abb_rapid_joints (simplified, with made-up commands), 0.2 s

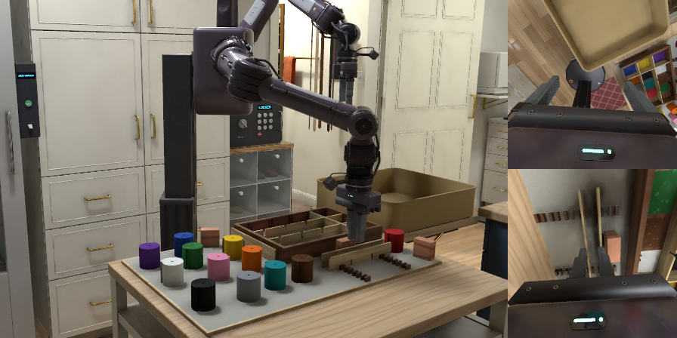R joints 35 80 -53 76 -71 -4 50, 388 -562 79, 0 1 -100, -54 84 1, 18. L joints 151 -8 -134 97 -27 55 -159, 441 -55 373, 0 0 -100, 0 -100 0, 110. Torso joints 884. Base. Camera 108 -1868 523, 2 98 -21, 100 -2 1
T_ROB_R: MoveAbsJ [35.1,80.0,-52.7,76.5,-71.4,-3.7,50.0], v10, fine, tool0;
T_ROB_R: g_MoveTo 17.9;
T_ROB_L: MoveAbsJ [151.2,-7.6,-134.3,96.6,-27.2,54.6,-158.6], v10, fine, tool0;
T_ROB_L: g_MoveTo 110.0;
Set_torso [884.4];
Set_base [0.0,0.0,0.0];

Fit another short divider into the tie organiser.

T_ROB_R: MoveAbsJ [36.3,75.6,-53.0,70.5,-71.2,-5.6,46.9], v150, fine, tool0;
T_ROB_L: MoveAbsJ [151.4,-7.4,-134.2,96.8,-27.2,54.6,-158.5], v10, fine, tool0;
Set_base [0.0,0.1,0.0];
